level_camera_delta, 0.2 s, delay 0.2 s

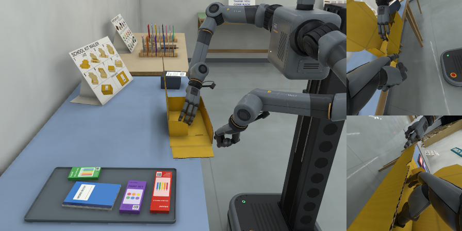R 63 602 1214, -38 93 -2, -2 -4 -100, 96, tips 17 -10 122, 29 105 123, 6 107 125, -18 107 121. L 209 600 915, 8 99 -12, 55 -15 -82, 0, tips 37 -82 87, 33 -143 96, 6 -40 65, -13 -38 60. Base. Camera 1470, 0 44 90, 100 0 0

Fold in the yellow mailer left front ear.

R500504501498500500488t502502500i499493502m500500500r500500500 L436498518498512499500t500500500i500501500m500500500r500500500 B500500500
